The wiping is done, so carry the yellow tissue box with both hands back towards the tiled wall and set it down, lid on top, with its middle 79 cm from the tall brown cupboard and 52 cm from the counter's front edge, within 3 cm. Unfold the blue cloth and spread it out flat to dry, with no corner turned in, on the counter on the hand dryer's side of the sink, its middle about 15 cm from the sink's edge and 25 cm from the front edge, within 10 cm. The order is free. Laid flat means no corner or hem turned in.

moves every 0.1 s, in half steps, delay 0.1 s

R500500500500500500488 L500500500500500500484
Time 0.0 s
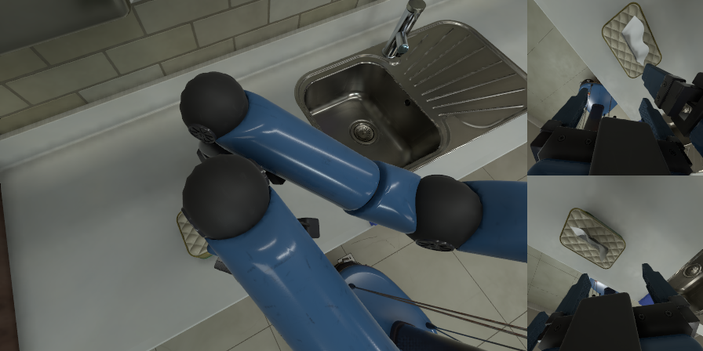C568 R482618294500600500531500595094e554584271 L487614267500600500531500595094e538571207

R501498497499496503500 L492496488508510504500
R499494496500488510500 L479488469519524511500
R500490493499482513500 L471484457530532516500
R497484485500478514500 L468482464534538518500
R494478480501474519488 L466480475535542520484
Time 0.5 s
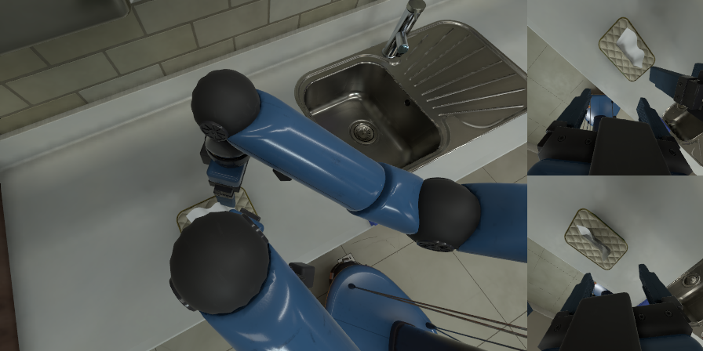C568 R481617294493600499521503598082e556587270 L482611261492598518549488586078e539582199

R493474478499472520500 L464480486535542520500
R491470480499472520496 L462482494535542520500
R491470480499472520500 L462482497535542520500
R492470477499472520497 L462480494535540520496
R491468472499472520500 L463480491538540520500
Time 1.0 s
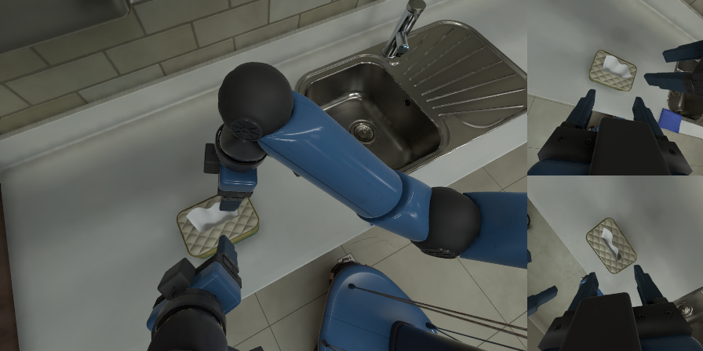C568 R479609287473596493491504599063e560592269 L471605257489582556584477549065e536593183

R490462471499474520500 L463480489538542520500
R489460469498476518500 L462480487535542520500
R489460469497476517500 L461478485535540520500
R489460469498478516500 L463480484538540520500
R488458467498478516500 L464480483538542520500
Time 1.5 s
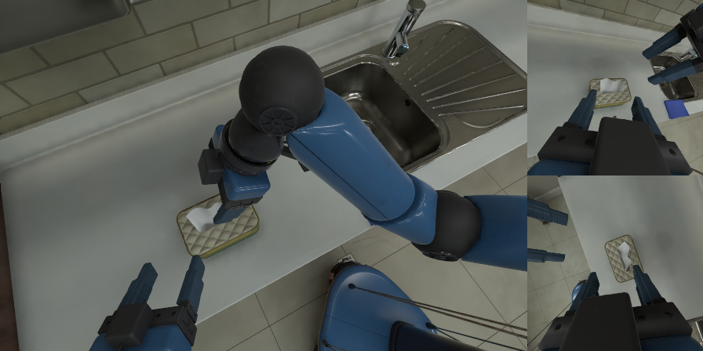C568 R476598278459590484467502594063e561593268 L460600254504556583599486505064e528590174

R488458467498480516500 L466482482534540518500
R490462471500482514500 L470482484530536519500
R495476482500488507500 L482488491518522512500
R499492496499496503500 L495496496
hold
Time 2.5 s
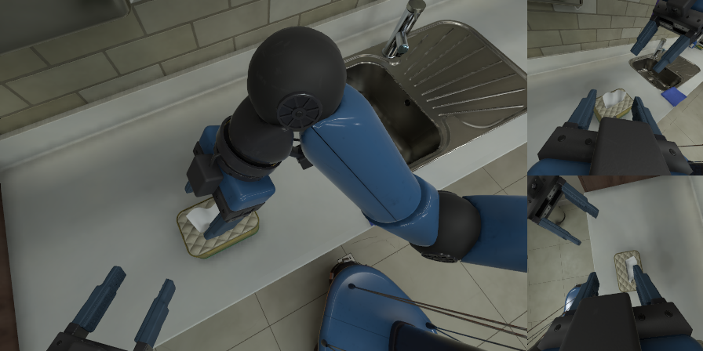C568 R474590272453585478455498589063e559592268 L454596250520539590598500478064e518578171

R502518499e500520500 L500520500e500522500
R502528499e500530500 L500528500e500532500
R500538500e500538500 L500536500e500538500
R500546500e502544499 L500546500e500542500
R500552500e504546499 L500550500e502544499
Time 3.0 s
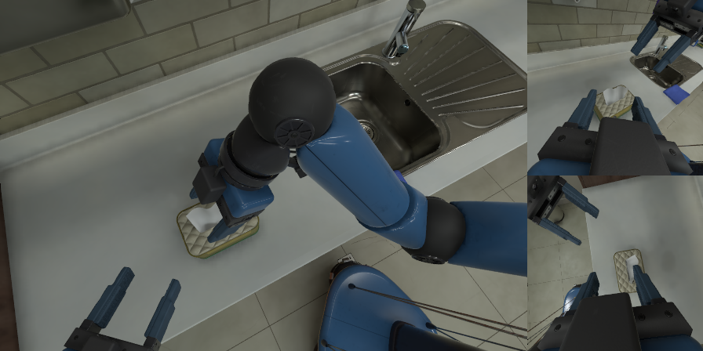C568 R474598272453585478455498589063e559598267 L454604250520540590598500478064e518585171

R500548500e503544501 L500548500e502542499
R500542500e500542500 L502542499e500542500
R502538499e500540500 L502538499e500542500
R503538501e500540500 L502540499e500542500
R500540500e500540500 L500542500e500540500
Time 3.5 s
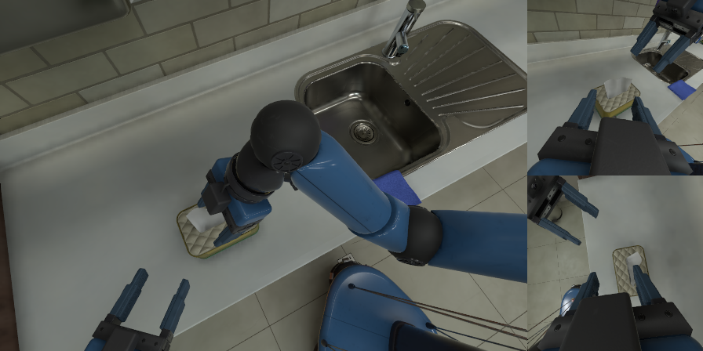C568 R474611272453585478455498589063e560611267 L454617250520540590598500478064e518597171

R500540500e500540500 L500540500e500542500
R500538500e500540500 L500538500e500542500
R500540500e500540500 L500540500e500542500
R502540499e500542500 L500540500e500542500
R502540499e500542500 L502540499e500544500
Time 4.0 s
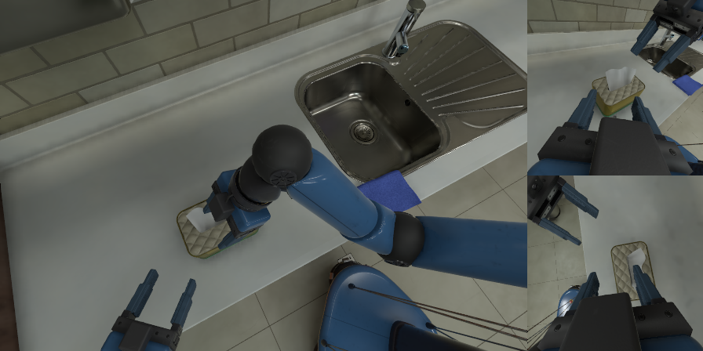C568 R474623272453586478455498589063e560622267 L454629250520540590598500478064e518608171

R500542500e500542500 L502542499e502544499
R500542500e500542500 L500542500e500542500
R500542500e500542500 L500542500e500542500
R500540500e500540500 L501540502e500542500
R502540499e500540500 L501540502e500542500
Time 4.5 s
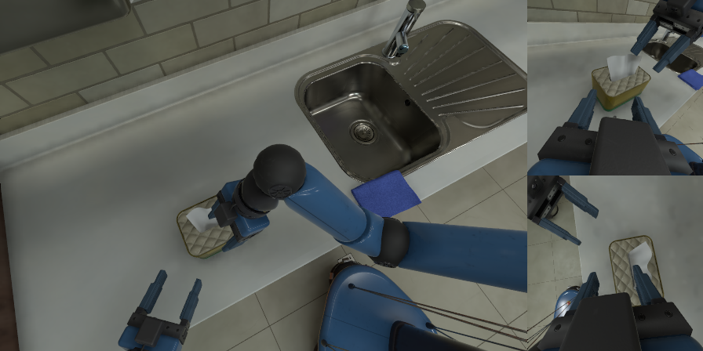C568 R474634272453585478455498589063e560634267 L454641250520540590598500478064e518620171

R503540501e500542500 L502538499e500542500
R502534499e498538501 L502534499e500542500
R500524500e494532502 L500526500e500538500
R500514500e496520501 L500516500e500524500
hold
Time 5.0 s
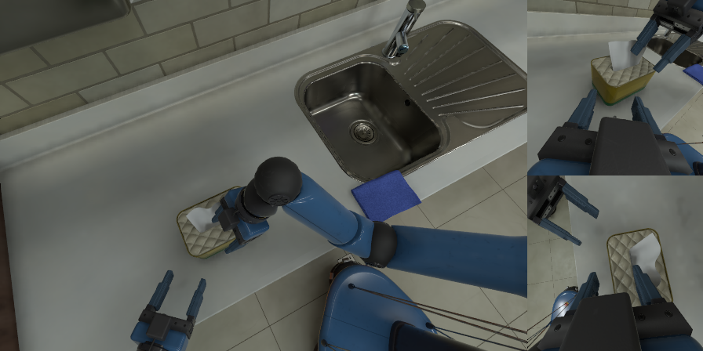C568 R474644272453585478455498589063e559645267 L454650250520540590598500478064e518631171

hold
hold
hold
R500502500
R498506501 L499504503
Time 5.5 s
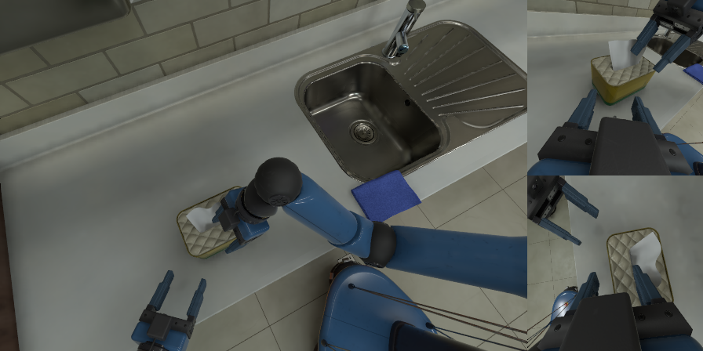C568 R474644272453585478455498589063e559645268 L454650250520540590598500478064e518632171

R493516504501500497500 L501516512
R490526507499500496500 L503526522503502501500
R486530507499500496500 L502530525
R487532509501502497500 L501530526
R493534504 L502522525
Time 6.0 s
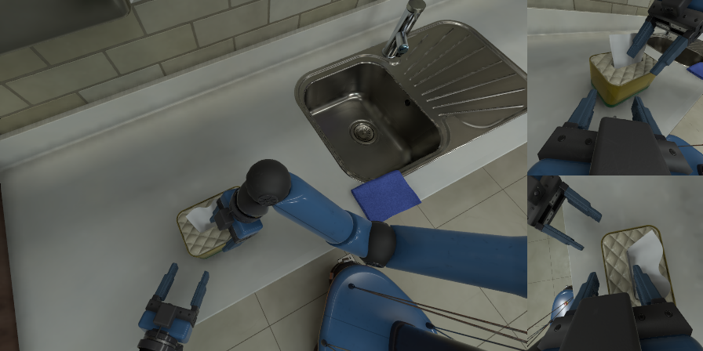C568 R471650274456587478455500589063e559645268 L454656255521538590597500477064e517630173

R500538500 L506514523
R502536499500500500500 L507510522
R500532500 L506508520
R501520502 L503506512
hold
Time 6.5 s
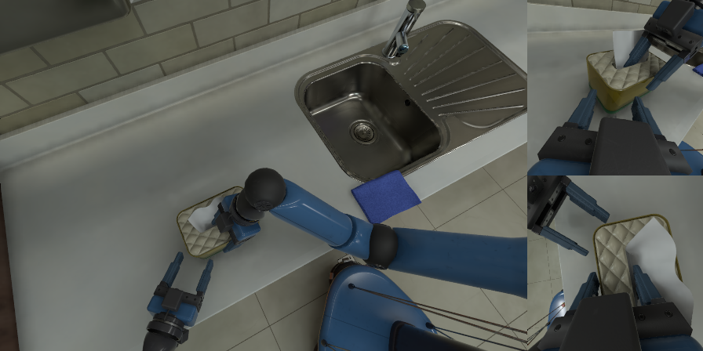C568 R470659274456587478455500590063e562648267 L456660261521538590597500477064e516626177

hold
R502500499500500500460
R502500499500500500460
R500498500500500500460
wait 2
R502500499500500500460
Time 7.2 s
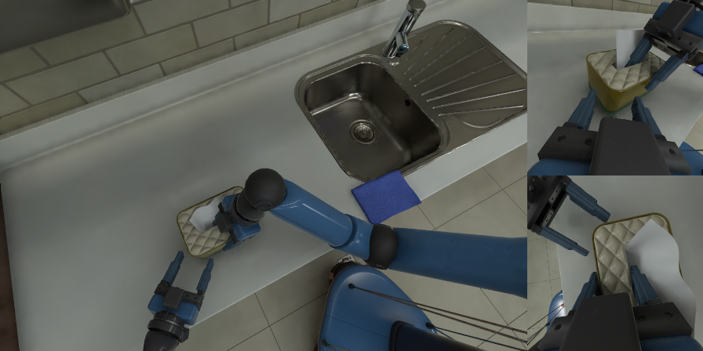C568 R470659274456587478455500590053e562649267 L456660261521539590597500477064e516625177

R502500499500500500460
R500500500500500500460
hold
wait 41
L502500503
L505498514
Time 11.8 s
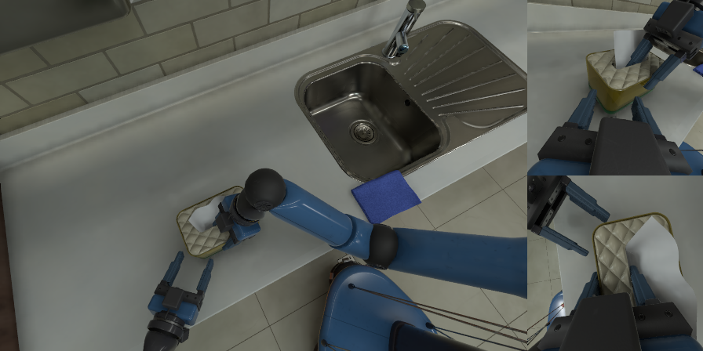C568 R470660274456587478456500590052e562649267 L456660261521538590597500477064e516626177

L505498521
L502498513
hold
hold
L500500500500500500471
hold
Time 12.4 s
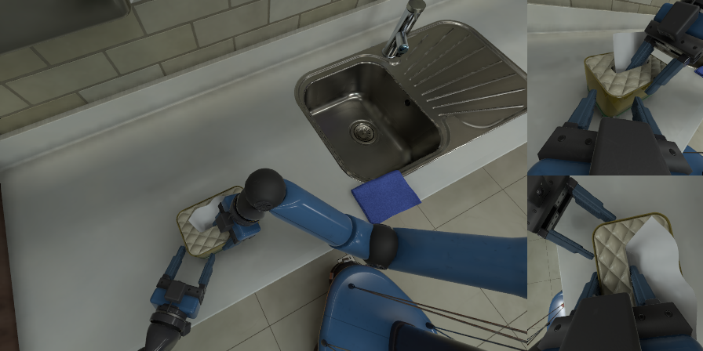C568 R470660274456587478456500590052e562649267 L456660264521538590597500477064e516624179

hold
hold
hold
hold
hold
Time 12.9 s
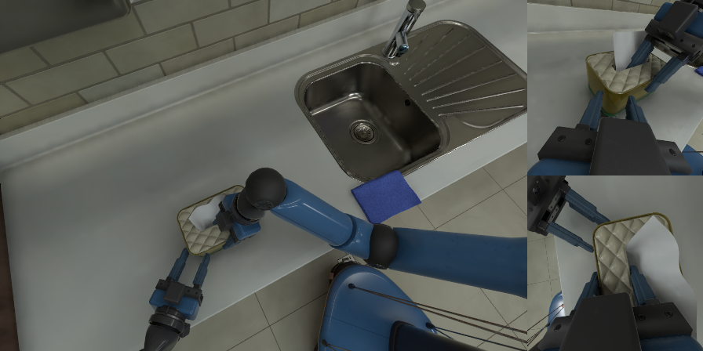C568 R471660275456587479456500590053e562649267 L456660263521539590597500477038e515623179

hold
R499498491 L504498507
R499492491 L504490507
R499482491 L504482507
R500474493 L506474506
R500472493 L506474506
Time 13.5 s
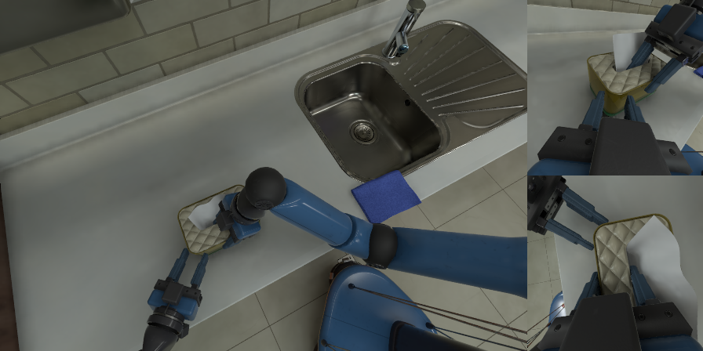C568 R471658275456587479457500590052e562648267 L456658264521539590597500477038e516624179

R498480494 L506484506
hold
hold
hold
R502498499500500500500 L502498499500500500500
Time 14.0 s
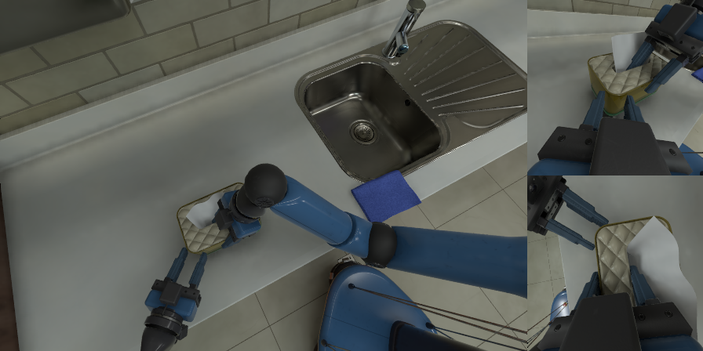C568 R471655275456587479457500590052e561647267 L456655264520539590598500478037e517626178

R502498499 L502498499
hold
hold
hold
hold
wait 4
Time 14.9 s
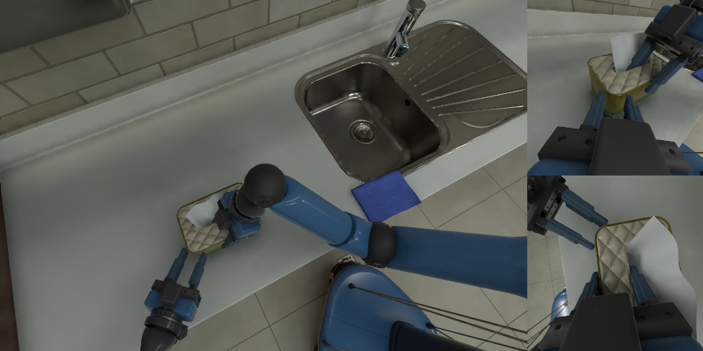C568 R471655275456587479457501590052e561647267 L456655264520539590598500478036e517626178

hold
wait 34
R502492499501498502500 L502502496
R502488499502496503500 L503504493500502500500
R501490497 L503504498
R499496496 L502500506
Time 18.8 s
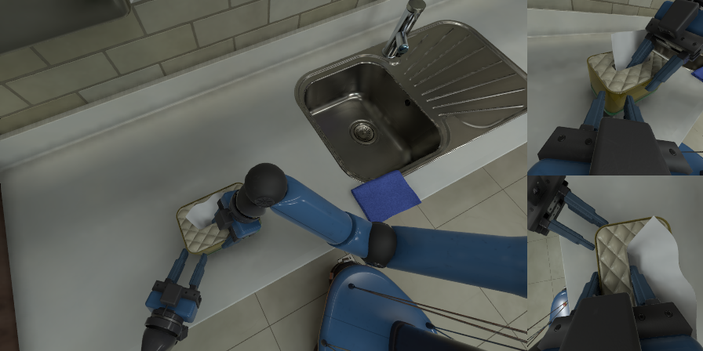C568 R471654275456587478456500590052e560647268 L456656263521539590597500477035e517626178

R499496496 L504498509
R499496496498498501500 L505496511
hold
R500498493
L506496506
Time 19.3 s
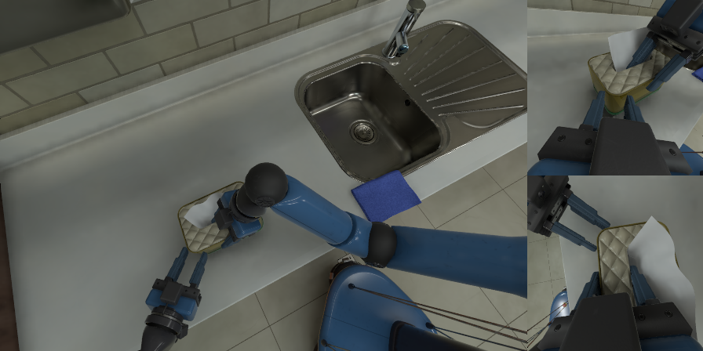C568 R471654275455587479457500590052e560647268 L456656264521539590597500477037e516625179

hold
L506498506
hold
hold
hold
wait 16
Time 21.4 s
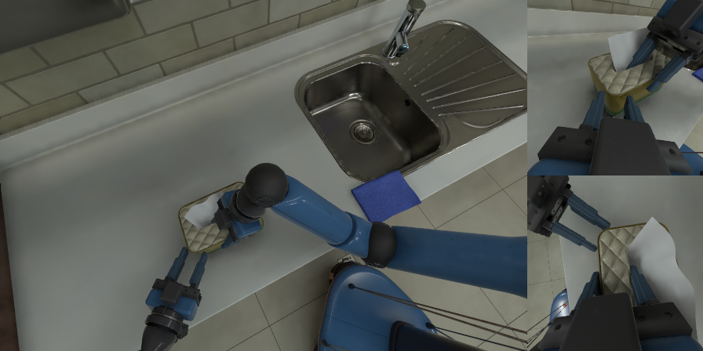C568 R471654275455587479457500590052e560647267 L456656264521539590597500478037e517625179

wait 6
R502492511500494500500 L507482522
R506488530 L512468540500500500500
R509486545501492502500 L514472553500496500500
R511488555501492502500 L515486558500494500500
R515488565500492500500 L518492563500492500500
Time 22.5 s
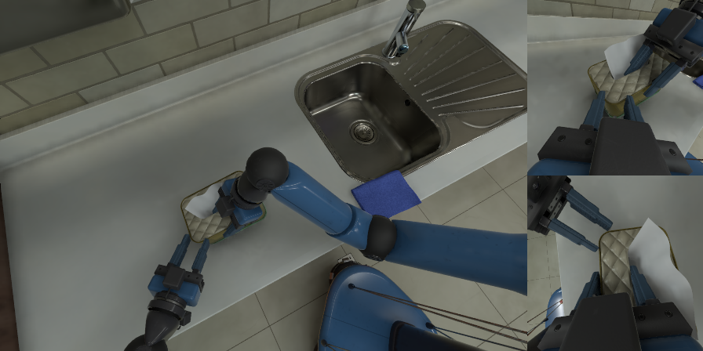C568 R472652282456587477453499588052e560645271 L458651272519539590598500479036e517624182

R518490570500490500500 L522492565500490500500
R522492575501488502500 L525494570500488500500
R525492580501488502500 L529494572500486500500
R529492582502486499500 L534494576500484500500
R533494584502486499500 L538496578501484502500
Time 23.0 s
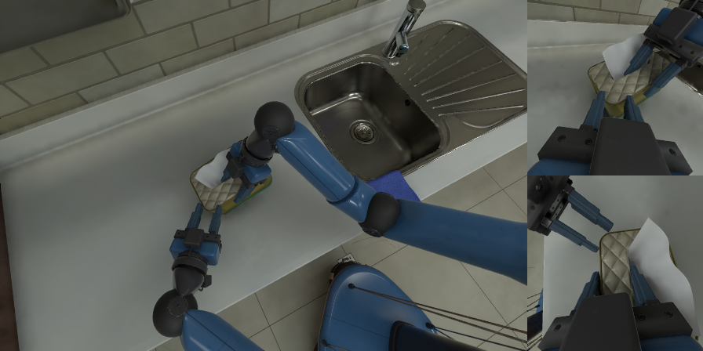C568 R478651305460587471442500581052e561638286 L465649294508539592600500492036e525626193

R535496585501484502500 L543498577501484502500
R538496585501482502500 L547498577500482500500
R543496585503482501500 L550498577500482500500
R546498582503484501500 L552500573500482500500
R545500578502484499500 L554500570500480500500
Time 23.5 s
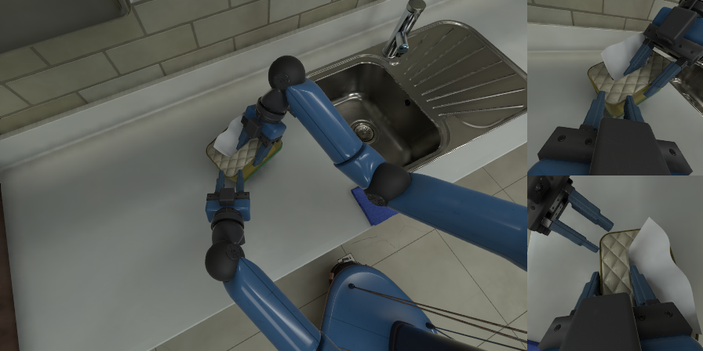C568 R487650327464587465430500571052e564631298 L476649314494539592600500506036e534629201

R545500574502482499500 L555500567501482502500
R544500569503484501500 L554500562501482502500
R544500565501484502500 L551502557500482500500
R542502559501486502500 L549504551500486500500
R539504551503488501500 L546506546500488500500
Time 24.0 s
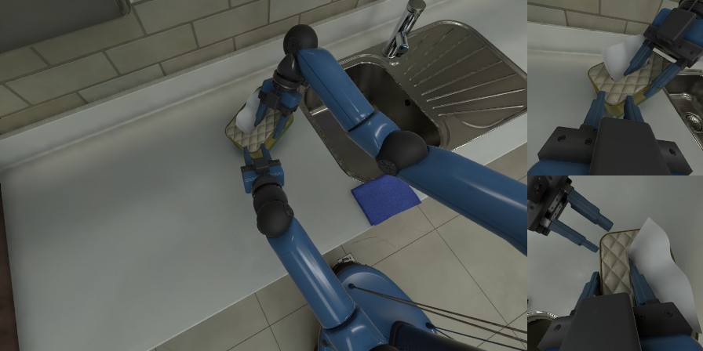C568 R499652347470586460419500559052e568619310 L491650332478539590597500523035e546629211

R534508543502488499500 L540510538500488500500
R526510535502490499500 L532512529500490500500
R515518519 L517522515500494500500
R506526506 L505528504
R501526497 L500524500
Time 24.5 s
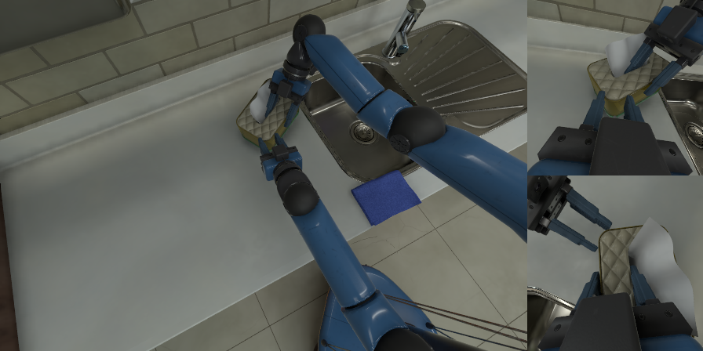C568 R506655356473587459415498553052e570607317 L499655340471539587595500532036e553624218

R497520492 L498518501
R499514491 L501512502
R499506491 L501500502500500500538
hold
hold
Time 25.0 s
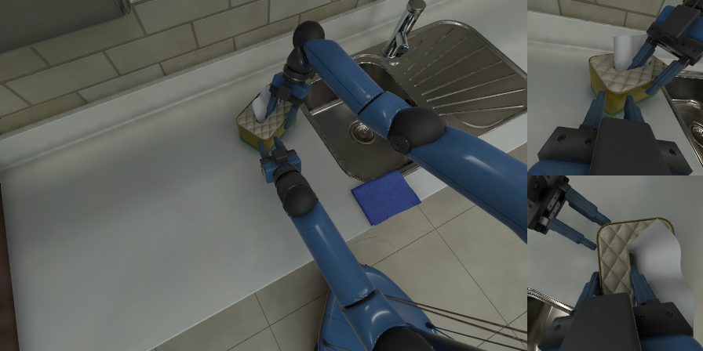C568 R506659357472587459415498553053e571608317 L499658340470539587595500532036e553623219

hold
hold
hold
hold
hold
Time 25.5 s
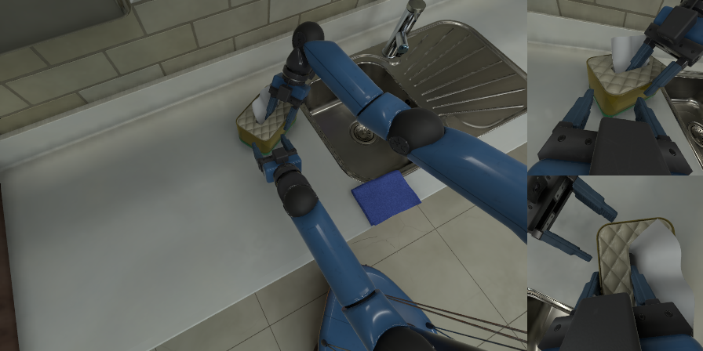C568 R506659356473587459415498553052e571609317 L499658340471539587595500532075e553623219

L501500497
L506496484
L509492467
L511490459
R494500502499510498500 L510488462
